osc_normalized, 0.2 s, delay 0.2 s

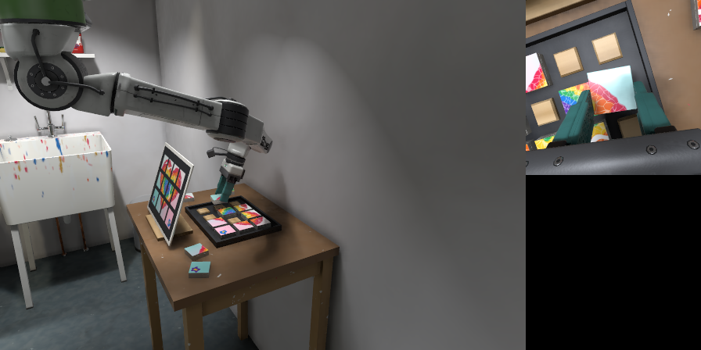R 834 5 62, -31 21 -93, 56 83 0, 49. Base. Camera -35 -734 525, 79 52 -32, 55 -84 1

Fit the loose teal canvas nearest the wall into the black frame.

[0.004, 0.002, -0.003, 0.012, 0.006, 0.016, 0.16, 0.000, 0.000, 0.000]
